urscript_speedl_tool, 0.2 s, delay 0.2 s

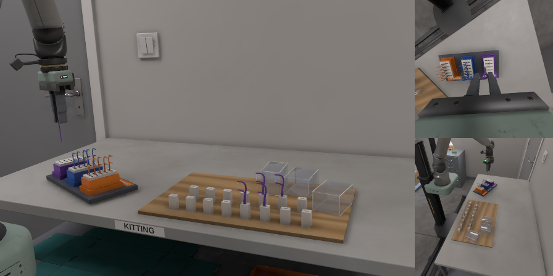R -388 184 1065, 1 100 -2, -66 2 75, 19. Base. Camera 359, -1 23 97, 100 5 0

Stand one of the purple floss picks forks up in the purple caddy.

speedl(in_tool([0.001, 0.002, 0.073, 0.00, 0.00, 0.00]), a=5)
rq_move(216)
set_base([0.000, 0.000, 0.00])
